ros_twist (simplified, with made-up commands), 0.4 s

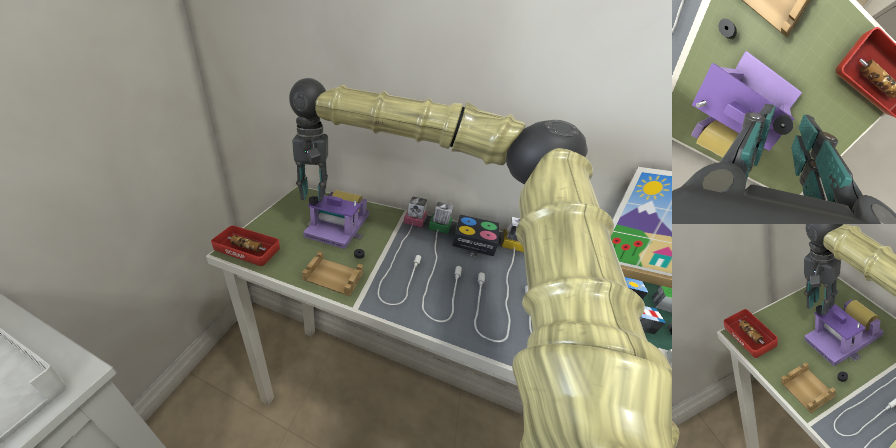R 796 -281 130, 0 0 -100, 52 85 0, 35. Base. Head -25 34. Camera 131 -38 496, 75 -35 -56, -42 -91 0

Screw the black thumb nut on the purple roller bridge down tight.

twist: {linear: {x: 0.000, y: 0.001, z: 0.001}, angular: {x: 0.00, y: -0.01, z: 1.96}}
gripper: {position: 0.035}
cmd_vel: {linear: {x: 0.000, y: 0.000}, angular: {z: 0.000}}
head: {pan: 0.00, tilt: 0.00}
